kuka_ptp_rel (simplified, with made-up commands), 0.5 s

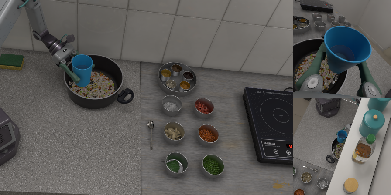R joints -20 55 115 -79 70 -10, 399 -67 183, 21 -90 -37, -97 -23 0, 76. Camera -144 -715 1156, 52 33 -79, 69 -71 16

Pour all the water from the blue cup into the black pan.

PTP_REL {A1 2.54, A2 -0.56, A3 -7.64, A4 2.78, A5 -0.08, A6 -22.73}
GRIP(69.0)
